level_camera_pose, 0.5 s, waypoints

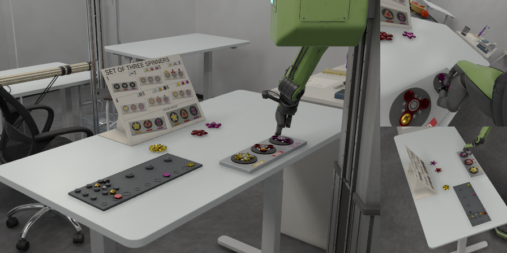R 309 610 1744, -12 99 -2, 19 4 98, 7, tips 18 31 107, 18 61 108, 7 45 63, -10 43 56. Camera 668, 0 32 95, 100 0 0
R577652686488599498519504598007t500500500i500500500m500500500r500500500

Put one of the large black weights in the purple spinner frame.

R588658692487599504532500595000t500507497i501492496m500499500
